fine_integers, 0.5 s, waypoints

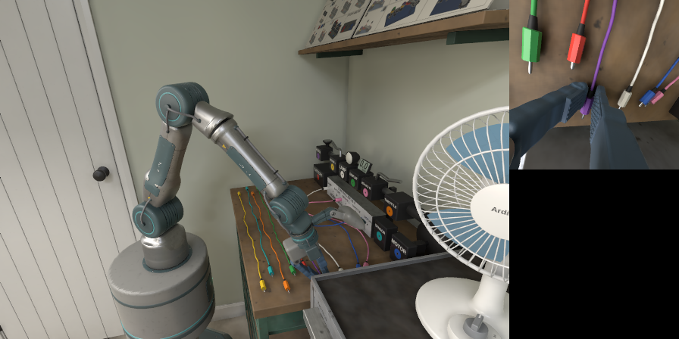R 505 -276 12, 37 -3 -93, 93 2 37, 11. Base. Camera 268 -860 568, 11 93 -35, 99 -14 -7
50549,-27644,1175,19925,20166,3505,1086,0,0,0

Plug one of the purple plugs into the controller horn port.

50675,-27583,2782,19874,20254,3630,855,9,6,2
